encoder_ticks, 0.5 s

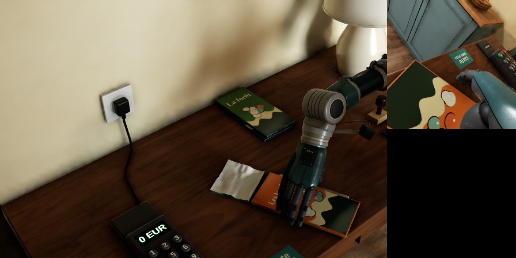R joints 74 64 -77 109 101 -58 -29, 487 -151 916, -1 1 -100, 36 93 0, 96, tips 15 -28 114, 21 121 115, 4 122 116, -13 122 112, -29 117 92. Torso joints 651. Camera 579 653 1758, 15 -77 -62, -99 -15 -6
2892,2774,1170,3291,3193,1388,1715,96,15,-28,114,21,121,115,4,122,116,-13,122,112,-29,117,92,651

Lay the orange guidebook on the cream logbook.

2902,2776,1178,3294,3200,1374,1721,96,15,-28,114,21,121,115,4,122,116,-13,122,112,-29,118,91,651
